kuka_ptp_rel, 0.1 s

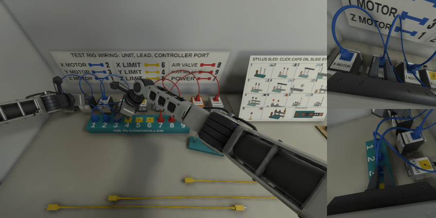R joints 55 -13 -59 44 69 -60 -51, 489 204 74, 0 65 -76, 100 0 0, 13. L joints 67 59 -99 77 19 -18 76, 610 398 75, 81 0 -59, 0 -100 0, 14. Torso joints 439. Base. Head 0 48. Camera 117 -1 530, 67 0 -74, 0 -100 0

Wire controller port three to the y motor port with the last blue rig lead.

R: GRIP(0.1)
L: GRIP(0.0)
